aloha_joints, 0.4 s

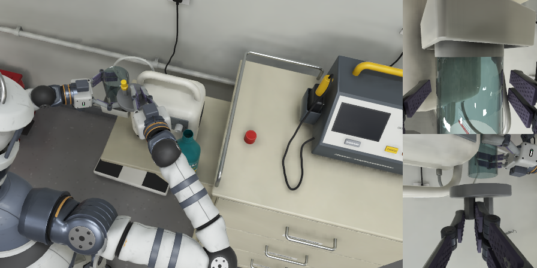R joints 149 99 63 143 -101 -35 23, 384 -216 327, 80 55 -25, -56 83 0, 14. L joints 65 25 115 101 -137 -23 15, 493 -105 166, 51 -84 -18, 86 52 0, 106. Torso joints 428. Camera -163 -435 1132, 50 3 -86, 21 -97 9
[1.127, 0.435, 2.005, 1.756, -2.395, -0.396, 0.264, 0.88, 2.607, 1.733, 1.102, 2.503, -1.758, -0.606, 0.404, 0.12, 0.428]

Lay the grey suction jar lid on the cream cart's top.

[1.112, 0.473, 2.017, 1.804, -2.397, -0.406, 0.273, 0.88, 2.625, 2.032, 1.295, 2.382, -1.286, -0.839, -0.121, 0.00, 0.428]
